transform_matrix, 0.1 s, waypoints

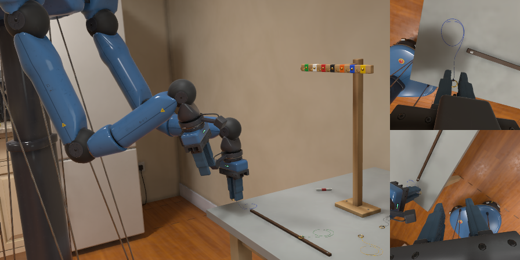R 523 -120 221, 19 22 -96, -7 -97 -24, 38. L 562 83 62, 4 1 -100, 76 -65 2, 15. Base. Camera 817 -1246 559, -27 94 -20, 96 26 -7
right matrix: 0.980 -0.073 0.187 0.523 -0.114 -0.969 0.221 -0.120 0.165 -0.238 -0.957 0.221; gripper: 0.038
left matrix: 0.644 0.764 0.042 0.562 0.764 -0.645 0.013 0.083 0.037 0.024 -0.999 0.062; gripper: 0.015
base: 0.000 0.000 0.000

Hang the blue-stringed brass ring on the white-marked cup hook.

right matrix: 0.979 -0.036 0.201 0.544 -0.118 -0.903 0.413 -0.073 0.167 -0.428 -0.888 0.263; gripper: 0.016
left matrix: 0.654 0.756 0.028 0.576 0.754 -0.648 -0.111 0.079 -0.066 0.093 -0.993 0.138; gripper: 0.014
base: 0.000 0.000 0.001
